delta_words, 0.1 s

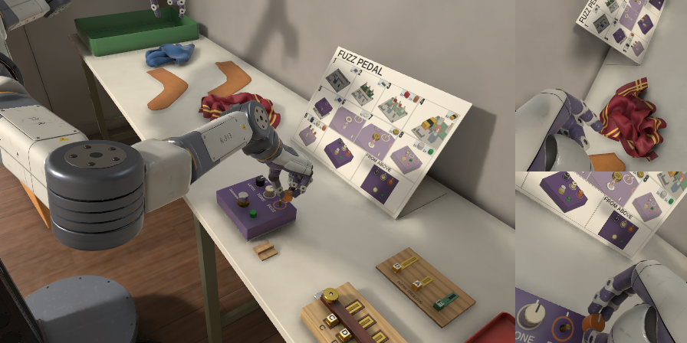R 73 533 647, 0 100 -1, 93 0 37, 13, tips 15 31 124, 23 59 125, 6 60 125, -10 41 57, -22 40 52. L -255 301 1183, 1 100 -1, -99 1 14, 36, tips 15 -12 125, 14 -82 125, 6 -44 74, -10 -40 66, -22 -39 60. Base. Camera 627, 1 60 80, 100 -1 0

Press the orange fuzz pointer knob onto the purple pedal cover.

R left 11 down 10 away 3 tipaway 1 ccw 9 close 13t502522492i498489496m499489495r500500500l500500500 L right 0 close 1t500500500m499500500r500500500l500500501 B500500500
